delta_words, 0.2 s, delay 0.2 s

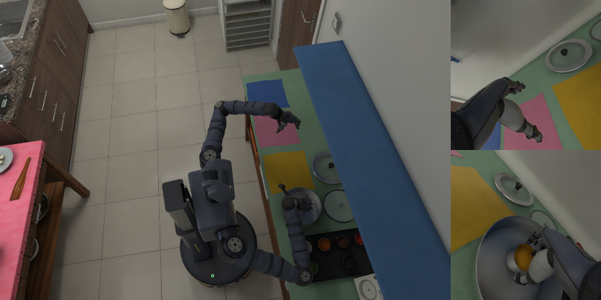R 305 1556 552, -1 100 0, 92 0 40, 47, tips 15 4 124, 15 89 125, 6 43 72, -10 41 62, -22 40 56. L 264 1425 954, 0 100 0, -97 0 -23, 96, tips 15 12 123, 21 -106 124, 4 -106 125, -13 -107 122, -28 -104 102. Base. Camera 2378, -5 86 50, 100 6 0

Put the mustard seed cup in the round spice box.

R up 4 open 3t500498500i500502500m500501501r500500503l501500503
